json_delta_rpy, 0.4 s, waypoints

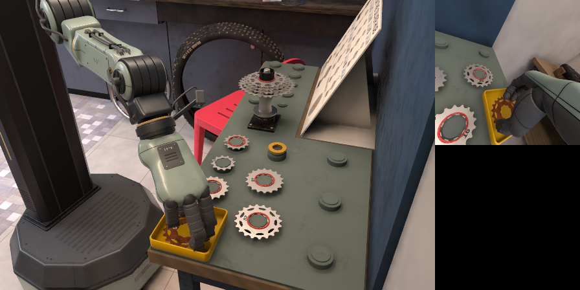R 726 -270 23, 1 1 -100, 84 -54 0, 56, tips 20 19 148, 31 91 150, 8 97 150, -14 52 68. Camera 1033 -659 530, -44 69 -57, 85 52 -3

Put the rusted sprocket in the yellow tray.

{"arm": {"position": {"x": 0.1, "y": -0.3, "z": 0.1}, "grip": 0.54, "thumb": {"thumb_x": 0.0, "thumb_y": -4.5, "thumb_z": 0.1}, "index": {"index_x": 0.0, "index_y": 8.1, "index_z": 0.0}, "middle": {"middle_x": 1.0, "middle_y": 2.0, "middle_z": 0.1}, "ring": {"ring_x": 0.0, "ring_y": -2.3, "ring_z": 7.9}}}
